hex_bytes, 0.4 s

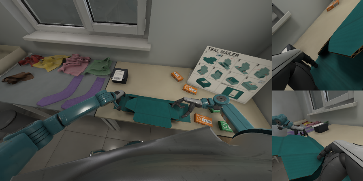R 265 547 220, -67 58 -46, -56 0 83, 47, tips 15 4 125, 15 89 126, 6 43 74. L -110 601 323, 1 100 1, -40 1 -92, 58, tips 13 4 124, 15 -94 126, 7 -45 63. Base. Head -13 56. Camera 617, 0 82 57, 100 0 0

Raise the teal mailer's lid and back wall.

84D88972F7CE80081D8188008008008008008008008008008008008008008008008C080082E7FC8007D27F27FF80781E800800800800800
